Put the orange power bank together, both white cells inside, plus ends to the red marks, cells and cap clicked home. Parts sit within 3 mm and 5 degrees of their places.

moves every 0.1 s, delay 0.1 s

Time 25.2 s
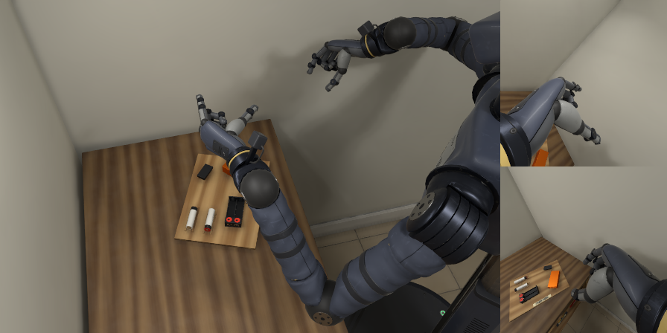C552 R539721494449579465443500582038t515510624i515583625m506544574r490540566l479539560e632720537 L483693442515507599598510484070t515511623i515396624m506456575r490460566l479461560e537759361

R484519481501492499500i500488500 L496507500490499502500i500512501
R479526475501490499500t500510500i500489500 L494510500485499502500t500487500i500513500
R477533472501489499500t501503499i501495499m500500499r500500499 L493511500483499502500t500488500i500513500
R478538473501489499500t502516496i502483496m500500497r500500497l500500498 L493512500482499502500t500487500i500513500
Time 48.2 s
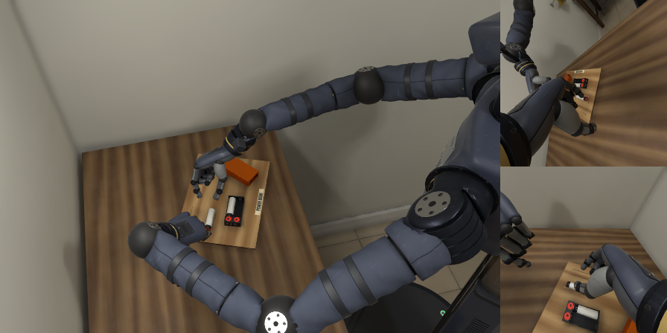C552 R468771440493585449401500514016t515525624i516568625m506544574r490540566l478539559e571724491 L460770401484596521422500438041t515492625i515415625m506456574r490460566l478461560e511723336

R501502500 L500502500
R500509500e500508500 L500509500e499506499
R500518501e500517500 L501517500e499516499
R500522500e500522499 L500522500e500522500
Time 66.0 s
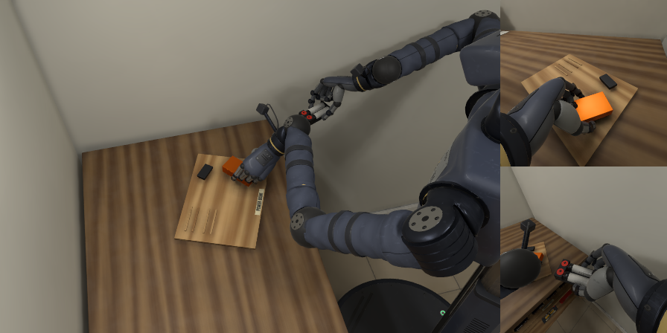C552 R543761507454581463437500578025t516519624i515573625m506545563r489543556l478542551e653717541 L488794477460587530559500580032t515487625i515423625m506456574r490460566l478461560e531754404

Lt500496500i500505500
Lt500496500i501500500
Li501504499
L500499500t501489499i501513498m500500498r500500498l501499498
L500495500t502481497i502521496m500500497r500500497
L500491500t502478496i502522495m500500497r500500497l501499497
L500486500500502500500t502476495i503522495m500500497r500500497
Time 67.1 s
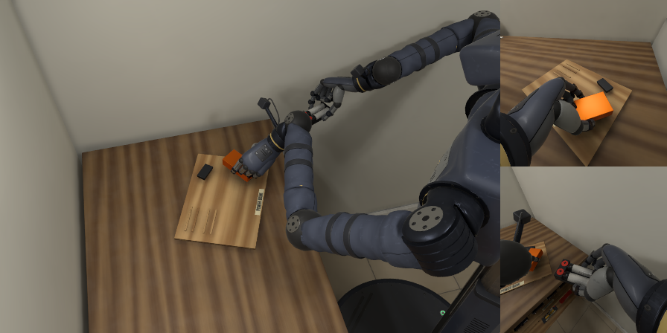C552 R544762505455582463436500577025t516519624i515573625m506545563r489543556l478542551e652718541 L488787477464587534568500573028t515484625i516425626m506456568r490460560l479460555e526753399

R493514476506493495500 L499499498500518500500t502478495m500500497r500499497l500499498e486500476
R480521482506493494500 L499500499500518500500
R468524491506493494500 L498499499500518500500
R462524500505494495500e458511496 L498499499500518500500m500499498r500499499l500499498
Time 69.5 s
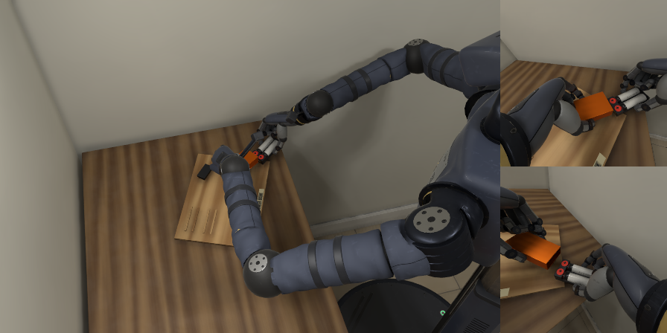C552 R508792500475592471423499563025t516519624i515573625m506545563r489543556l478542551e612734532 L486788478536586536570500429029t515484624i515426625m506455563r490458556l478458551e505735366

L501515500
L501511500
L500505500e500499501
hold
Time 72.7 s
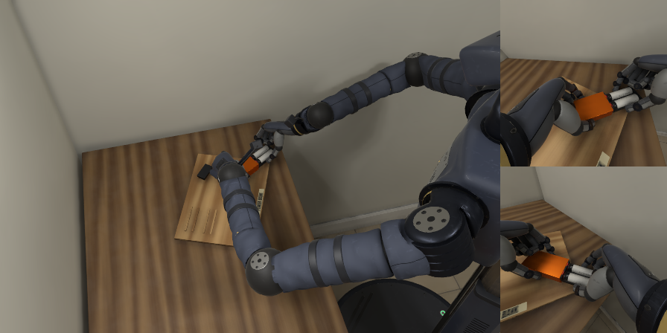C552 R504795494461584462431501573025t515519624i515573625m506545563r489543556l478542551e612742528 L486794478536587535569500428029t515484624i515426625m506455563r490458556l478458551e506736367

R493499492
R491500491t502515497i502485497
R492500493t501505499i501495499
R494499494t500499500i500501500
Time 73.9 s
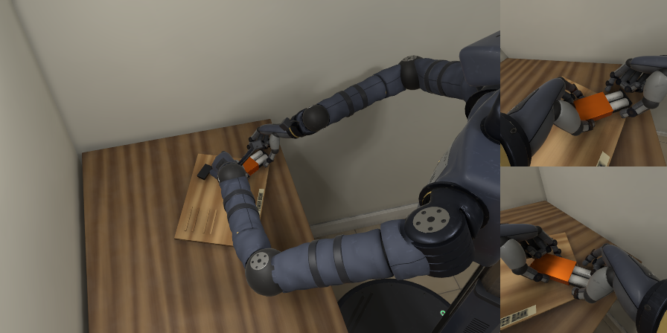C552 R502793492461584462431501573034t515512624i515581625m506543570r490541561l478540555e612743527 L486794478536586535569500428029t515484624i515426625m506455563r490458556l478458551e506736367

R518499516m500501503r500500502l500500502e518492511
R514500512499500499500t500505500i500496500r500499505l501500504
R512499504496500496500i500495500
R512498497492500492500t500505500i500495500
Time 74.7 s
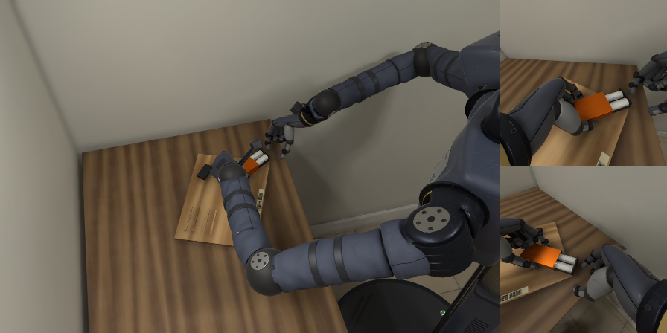C552 R513792494472583451433520572026t515518625i515575625m506544574r490540566l479539560e617737532 L486794478536587535569500428029t515484624i515426625m506455563r490458556l478458551e506736367

R488501488t500507499i500493499m500500499l500500499
R484502486t499500500i500501500m500500501l500500501
R483501485t500499500e480503491
R484501485e482501492
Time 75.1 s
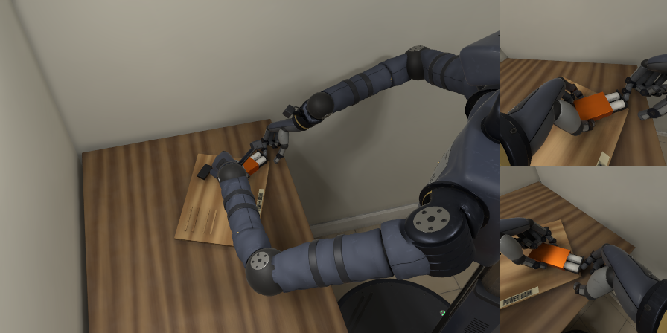C552 R508793489473582450433522571020t515522624i515571625m506543574r490540566l479539559e610739529 L486794478536587535569500428029t515484624i515426625m506455563r490458556l478458551e506736367

R487501488
R490501491
R493501493
R495501495
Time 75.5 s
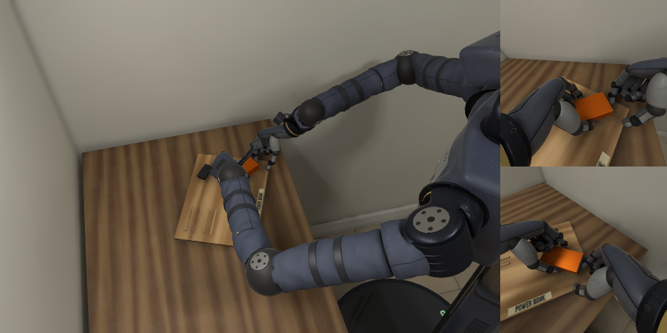C552 R502793484473582450433522571023t515520624i515573625m506543575r490540566l478539560e604740525 L486794478536587535569500428029t515484624i515426625m506455563r490458556l478458551e506736367

hold
Ri499501501
hold
hold
R503498502 L500495500
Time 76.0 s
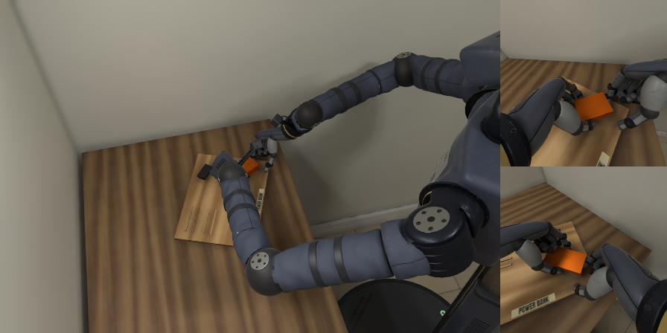C552 R502793483473582450433521571023t515520624i515574626m506543575r490540566l478539560e604740525 L486794478536587535569500428029t515484624i515426625m506455563r490458556l478458551e506736367

R505496505 L500490498
R507491507500499500500 L500481492501498500500
R506486506501498500500t500497500i501502499 L501476484501494499500
R501484502503495498500t500488500i501511499 L501476471502490498500
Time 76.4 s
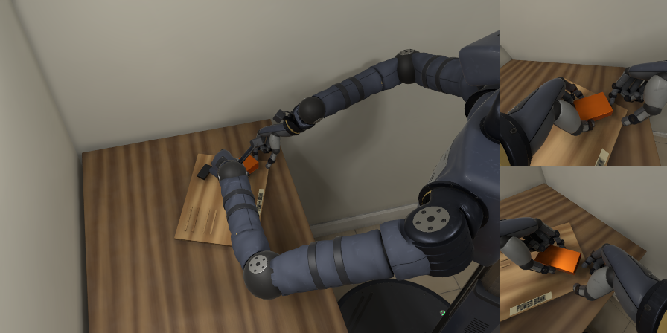C552 R504790486474583450432521571024t515520624i515574626m506543575r490540566l478539560e606738528 L486787475535586537572500431029t514484624i515426625m506455563r490458556l478458551e505734362

R495484499504491497500 L501480459504486497500
R491488497506488496500i500508500 L500486451505484497500
R489491497508486495500 L501491449505483497500
R488493497509484496500 L502497450505482497500
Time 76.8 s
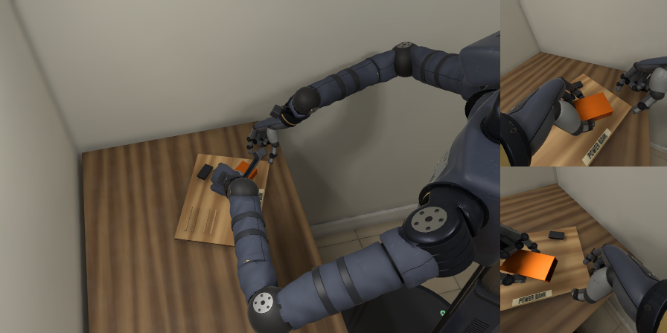C552 R501785485487588455422520560041t515509624i515585625m506543575r490540566l478539560e600732527 L487780455528582550586502450029t514484624i515426625m506455563r490458556l478458551e510734339

R488493497509484496500e479484494 L502503451505482497500
R488494497509484496500e479484493 L502509452504483497500
R488494496509484497500e481487492 L502512456504485498500
R488496496509485498500e483490491 L501512467504489499500
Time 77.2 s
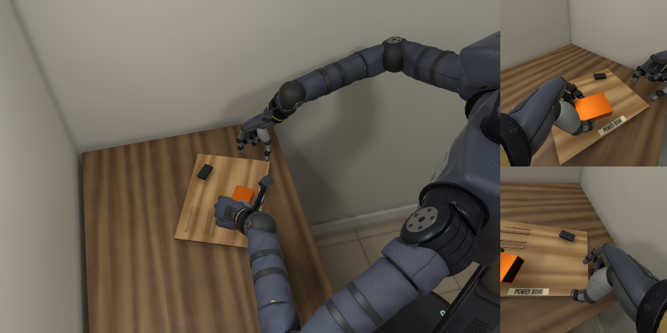C552 R496782484502594466411517542041t515508624i515586625m506543575r490540566l478539560e591726524 L487783434516578561596501474029t514484624i515426625m506455563r490458556l478458551e520735320

R489496497509485498500 L501509479503493499500
R489496497509484499500 L501504491501496499500
R489496496509484500500
R489497496510484500500
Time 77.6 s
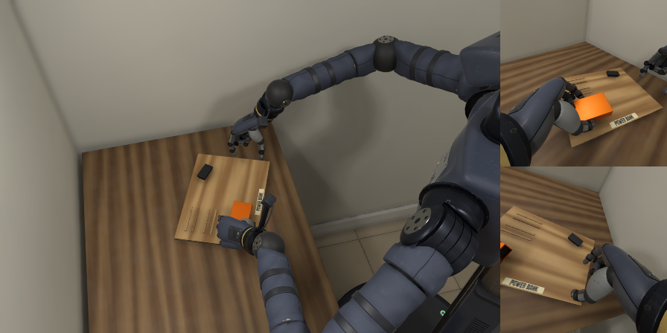C552 R492781483510598481403514521041t515508624i515586625m506543575r490540566l478539560e584722519 L487785429512576564598501481029t514484624i515426625m506455563r490458556l478458551e524735316

R489497496510485500500
R489497495510485501500 L500500499
R490498495509484502500
R491498496509484502500
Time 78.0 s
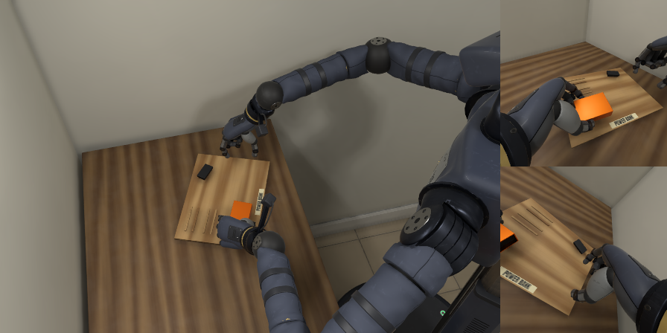C552 R487780481512599498401512499041t515508624i515586625m506543575r490540566l478539560e579720515 L487785429512576564598501481029t514484624i515426625m506455563r490458556l478458551e524735316

R491498497509485502500
R490499496509485503500 Lt504477496
R490500496509484504500e494494494
R491500496509484504500
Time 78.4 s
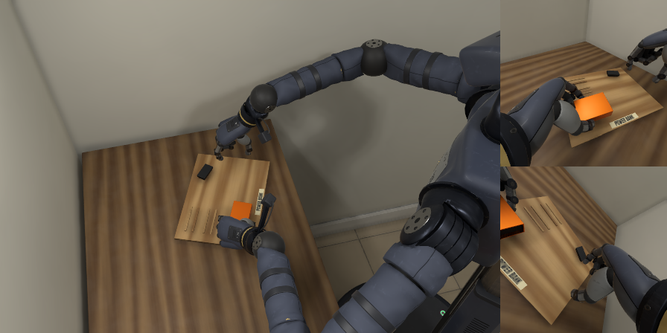C552 R482780480506599514403509477041t515508624i515586625m506543575r490540566l478539560e575718511 L487785429512576564598501481029t515484624i515426625m506455563r490458556l478458551e524735316

R491500497509485505500
R491501496508484505500
R492502496508484505500
R492502497507485506500 Lt501477495
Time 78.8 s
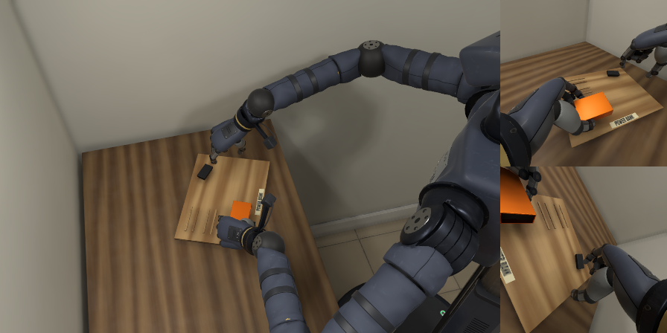C552 R478780479494596527411507455041t515508624i515586625m506543575r490540566l478539560e574718509 L487785429512576564598501481029t516484625i515426625m506455563r490458556l478458551e524735316

R492502498507485507500
R492502498507484507500
R492503497506484507500
R492504497506484508500
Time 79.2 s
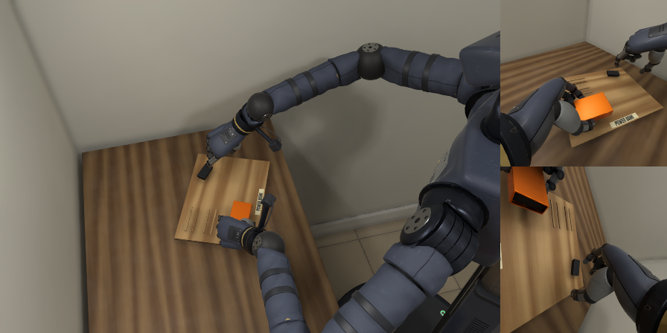C552 R473781478477591533424504435041t515508624i515586625m506543575r490540566l478539560e574719508 L487785429512576564598501481029t515484624i515426625m506455563r490458556l478458551e524735316

R491504498506484508500
R491504499505485508500
R492504498504485508500
R493505498504485508500
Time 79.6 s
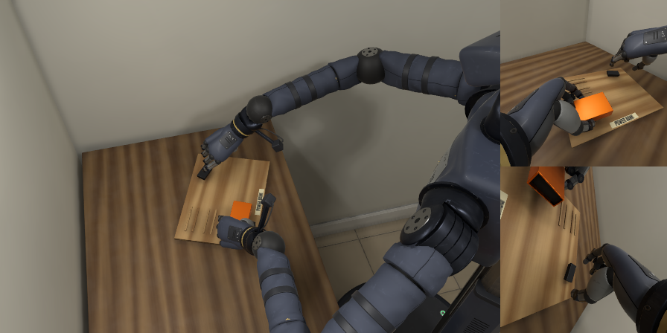C552 R469783477458585532441502419041t515508624i515586625m506543575r490540566l478539560e574723508 L487785429512576564598501481029t515484624i515426625m506455563r490458556l478458551e524735316

R493504498504486508500
R494503499503489506500
R496502500502493504500e500504498
Re499501499
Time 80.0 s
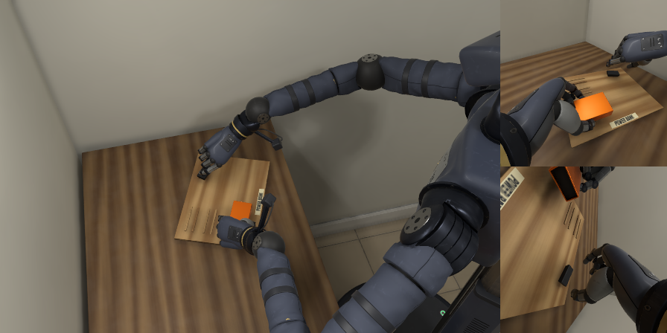C552 R465784476446579528455501411041t515508624i515586625m506543575r490540566l478539560e575726506 L487786429512576564598501481029t515484624i515426625m506455563r490458556l478458551e524735316

R500500500500499501500
hold
hold
R500504502
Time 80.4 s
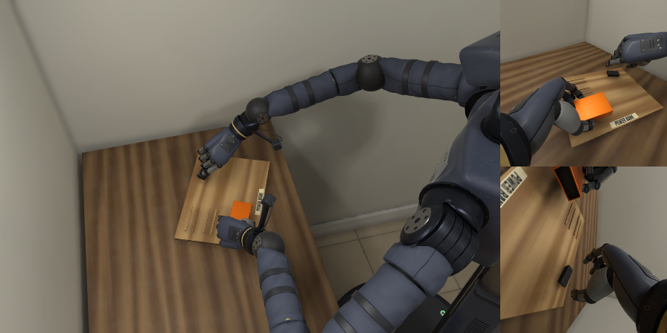C552 R465784476445579527456500410041t515508624i515586625m506543575r490540566l478539560e575727506 L487785429512576564598501481029t515484624i515426625m506455563r490458556l478458551e524735316

R499509502
R497515503
R496519504
R496519503
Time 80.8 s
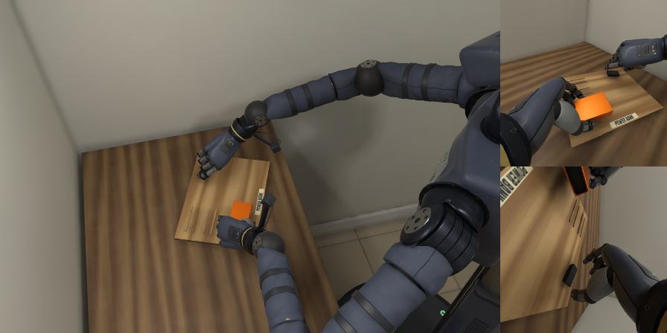C552 R464790478445579527456500410041t515508624i515586625m506543575r490540566l478539560e574731503 L487785429512576564598501481029t515484624i515426625m506455563r490458556l478458551e524735316

R496515502t500505500i500496500
R497510502t500506500i500495500
R499506501i500495500
R500502501t500504500i500495500
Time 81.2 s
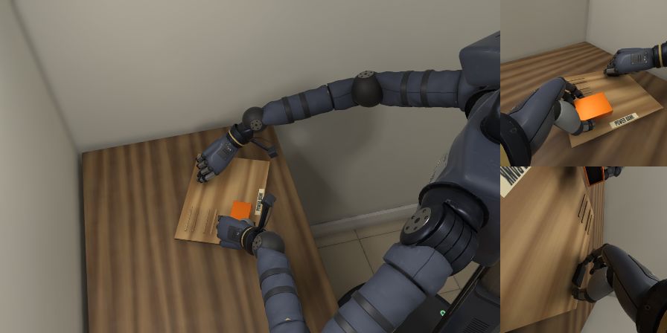C552 R463795478445579527456500410034t515513624i515581625m506543575r490540566l478539560e573734498 L487785429512576564598501481029t515484624i515426625m506455563r490458556l478458551e524735316

Rt500503500i500495500
Rt500503500i500495500
Rt500499500i499500500
Rt501508499i501492499m500500498l501500499
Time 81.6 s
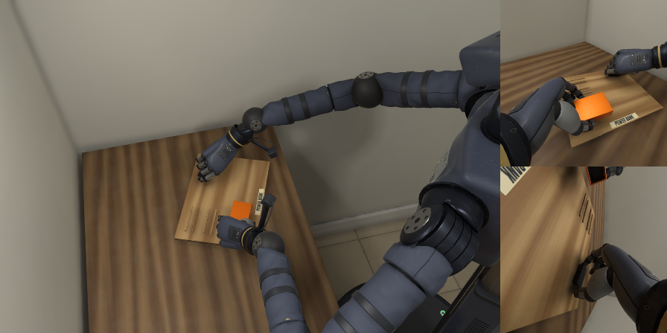C552 R463795478445579527456500410031t515515624i515577625m506543575r490540566l478539560e573734498 L487785429512576564598501481029t515484624i515426625m506455563r490458556l478458551e524735316

Rt501517497i501484497m500500497r500500497l501500497
R500499500t502523495i503478495m500500497
R500495500m500500497r500500497l501500497
R500490499t502524495i503476494m500500497r500500497l501500497
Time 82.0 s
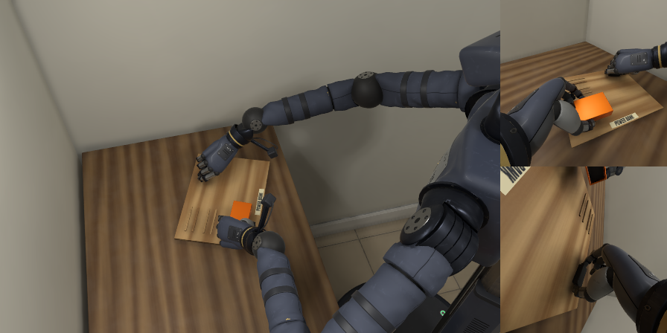C552 R463795478445579527456500410028t515517624i516576625m506544571r490540563l479539557e573734499 L487785429512576564598501481029t515484624i515426625m506455563r490458556l478458551e524735316

R501483499499501499500t501523495m500500497
R503479499497502499500m500500497r500500497l500500498e501484514
R505480497494505497500i502477495m500500497r500501497l500500498e502484514
R507483494492508495500
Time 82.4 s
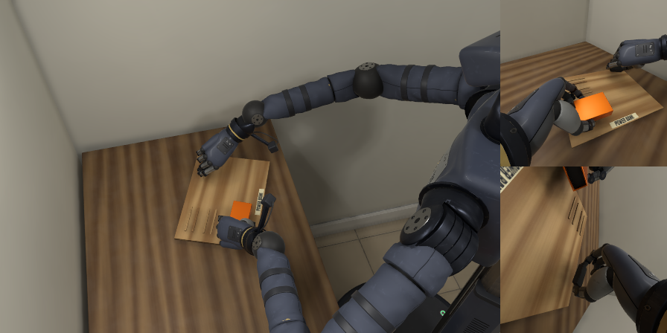C552 R464787477448581526452497412028t515517624i515576625m506544567r490540559l479539554e573728504 L487786429512576564598501481029t515484624i515426625m506455563r490458556l478458551e524735316

R509487492490510494500m500500497r500501498l500501498
R510489491488511494500
R510490491487511493500
R510490491487511493500m500501498r499501499l500501499
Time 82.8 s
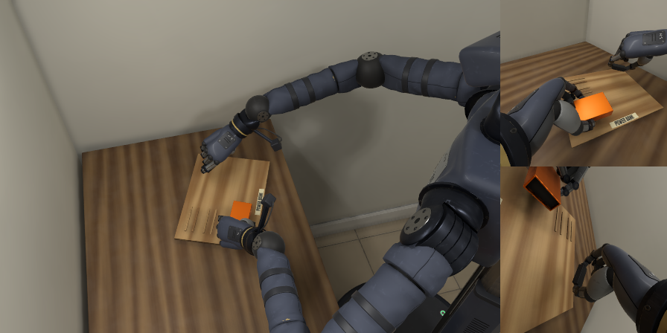C552 R468782473460590519438488422028t515517624i515576625m506544564r490541557l479540552e575724508 L487785429512576564598501481029t515484624i515426625m506455563r490458556l478458551e524735316

R510492492488512493500
R511494492488512493500
R510493491488511493500r500502499l500501499
R510494492487511493500
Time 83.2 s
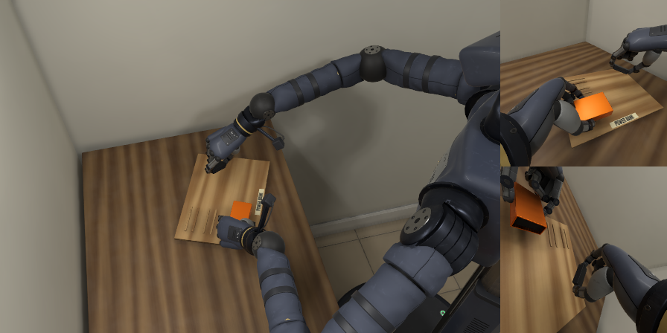C552 R473779469472596508424483437028t515517624i515576625m506545563r490542556l478541551e576722511 L487785429512576564598501481029t515484624i515426625m506455563r490458556l478458551e524735316

R510495492487512493500
R511496492488512493500
R511496492488511493500e504497506
R511497492488511493500
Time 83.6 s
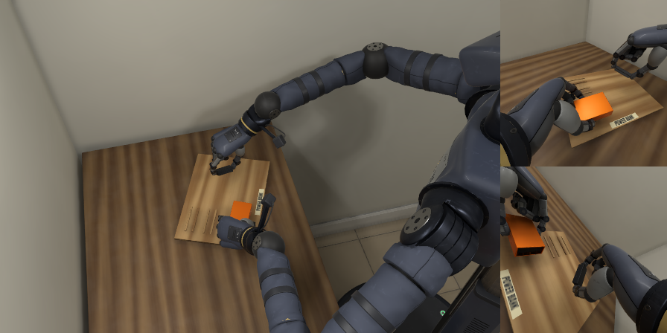C552 R478777465483598493412482456028t515517624i515576625m506545563r490543556l478542551e579721514 L487785429512576564598501481029t515484624i515426625m506455563r490458556l478458551e524735316

R510498492488511493500
R511499492488511493500
R511500492488512493500
R511501492488512494500
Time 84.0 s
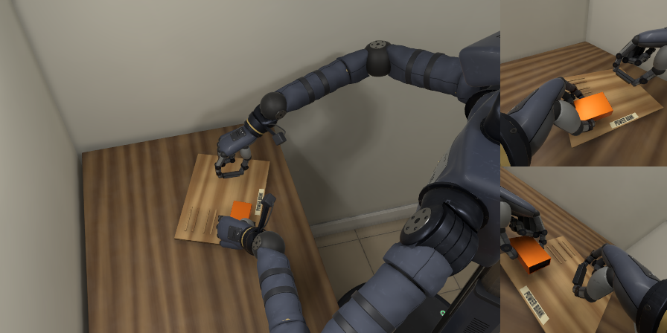C552 R483777461491597478404485475028t515517624i515576625m506545563r490543556l478542551e581723516 L487785429512576564598501481029t515484624i515426625m506455563r490458556l478458551e524735316

R511502492488511494500
R511502493487511493500
R511502492487511493500
R511504492488511493500
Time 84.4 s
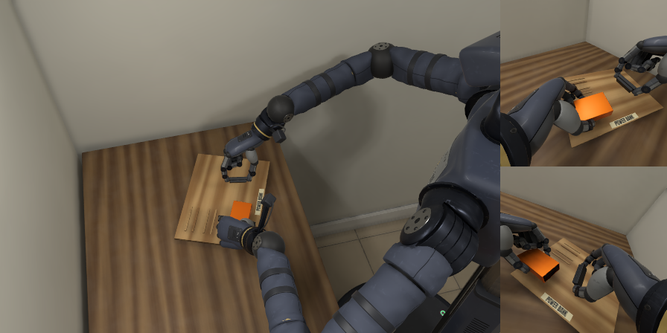C552 R488778457495592461400492494028t515517624i515576625m506545563r490543556l478542551e584727518 L487785429512576564598501481029t515484624i515426625m506455563r490458556l478458551e524735316

R510505491489511494500
R509506490490510494500
R506507488493507496500
R503507487495504497500e498505495
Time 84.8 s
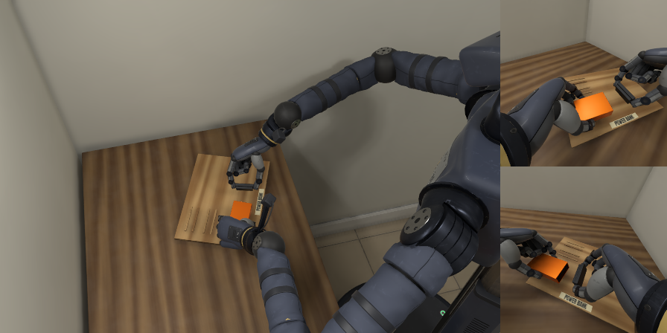C552 R492780453496586449400501510028t515517624i515576625m506545563r490543556l478542551e587731518 L487785429512576564598501481029t515484624i515426625m506455563r490458556l478458551e524735316

R500506488
R499504491
hold
R500501499
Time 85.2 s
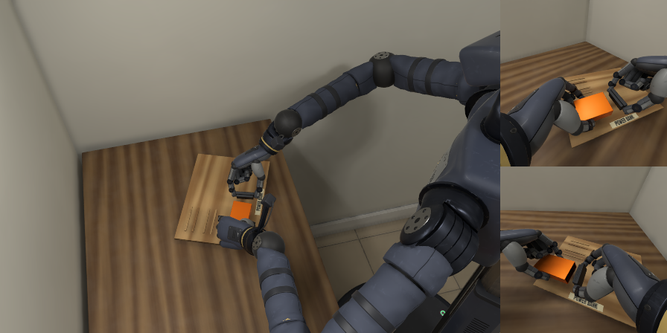C552 R492782449497585447401503511028t515517624i515576625m506545563r490543556l478542551e585732516 L487786429512576564598501481029t515484624i515426625m506455563r490458556l478458551e524735316

hold
hold
R500500498500501501500
R500502495501501501500
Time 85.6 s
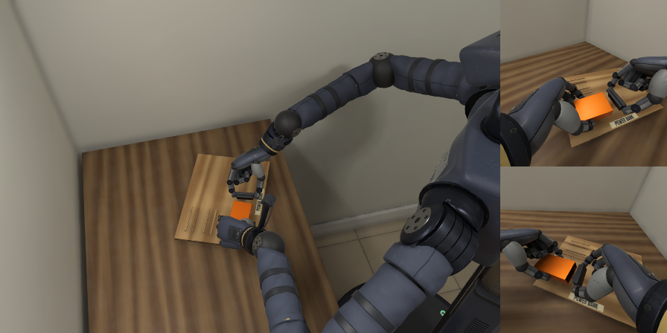C552 R492782448496585447401502511028t515517624i515576625m506545563r490543556l478542551e585733515 L487785429512576564598501481029t515484624i515426625m506455563r490458556l478458551e524735316

R500502494
R500502495
R499502496500500501500
R499501496
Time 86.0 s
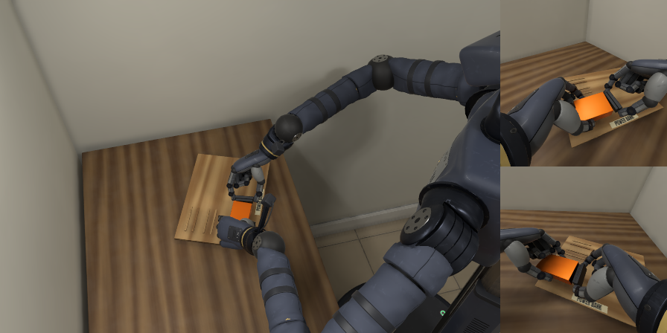C552 R491784446495585448401501512028t515517624i515576625m506545563r490543556l478542551e585734514 L487785429512576564598501481029t515484624i515426625m506455563r490458556l478458551e524735316

R500498497
R500497499499500500500
R499499500494500501500
R499501501488501502500
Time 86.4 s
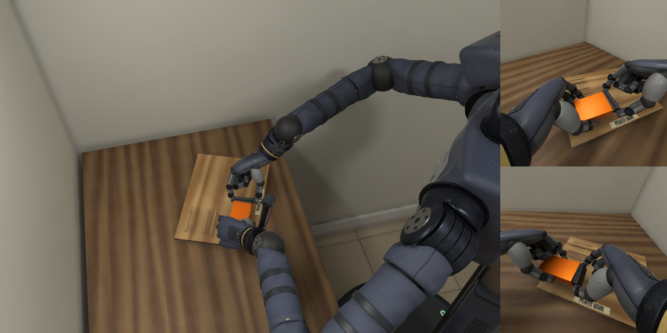C552 R491783445494583444401501511028t515517624i515576625m506545563r490543556l478542551e585734514 L487785429512576564598501481029t515484624i515426625m506455563r490458556l478458551e524735316

R499502502488502502500
R499502501492503501500
R500502498496505501500
R501501497499507502500e504507500
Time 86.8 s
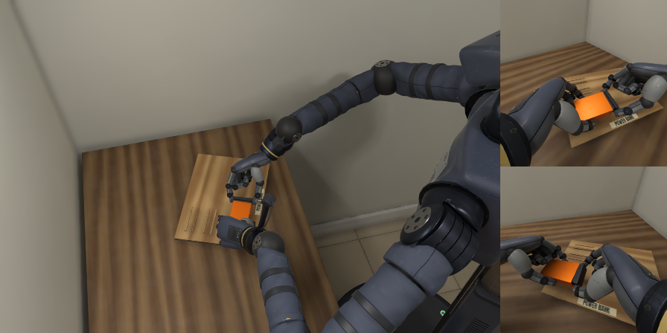C552 R490784445490575435401501516028t515517624i515575625m506545563r490543556l478542551e588739514 L487785429512576564598501481029t515484624i515426625m506455563r490458556l478458551e524735316

hold
R501500499
hold
hold
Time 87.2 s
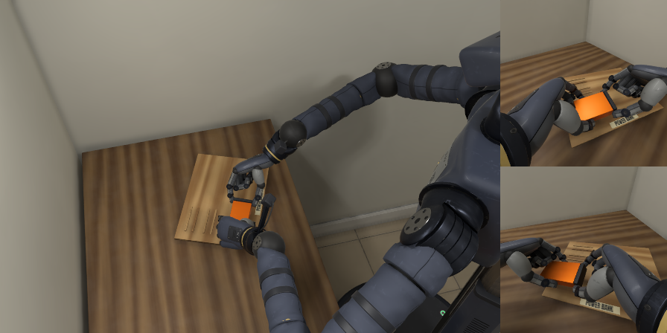C552 R491784444486575435402500520028t515517624i515576625m506545563r490543556l478542551e589740514 L487785429512576564598501481029t515484624i515426625m506455563r490458556l478458551e524735316

R500500497
R499501494
R499501492
R499501490
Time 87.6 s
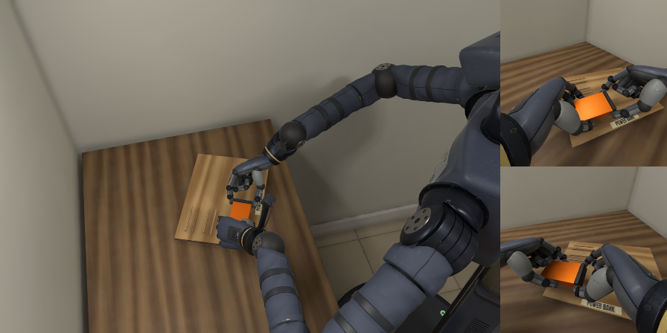C552 R490784443486575435402500520028t513517624i515576625m506545563r490543556l478542551e588740513 L487786428512576564598501481029t514484624i514426625m506455563r490458556l478458551e524735316

R499501489t504523495
R500502489
R500501490
Rt506523496
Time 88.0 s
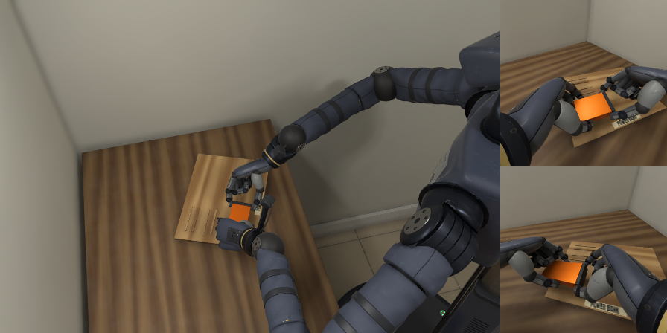C552 R490785441486575436402500521028t512517624i514575625m506545563r490543556l478542551e587741512 L487786428511576563598501481029t511484624i514426625m506455563r490458556l478458551e524734315

hold
R501500494 Lt507478496
R502500497t507524495
R502499500
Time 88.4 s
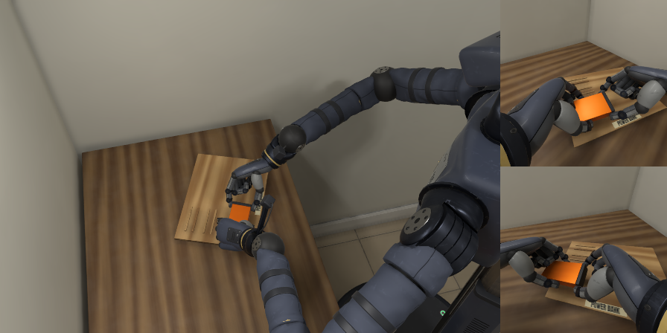C552 R490785441486575436402499521028t513517624i514575625m506545563r490543556l478542551e588741512 L487786428512576564598501481029t512484624i514426625m506455563r490458556l478458551e524734315

R503499504
R503498506
R503498507
R502499508
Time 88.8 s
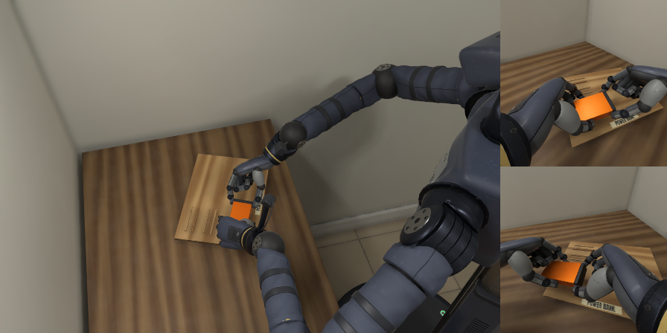C552 R491784444486575435402499520028t516517624i515576625m506545563r490543556l478542551e589740514 L487785429512576564598501480029t515485624i515426625m506455563r490458556l478458551e524735316

R501499506500501500500
Rt501524495
hold
hold
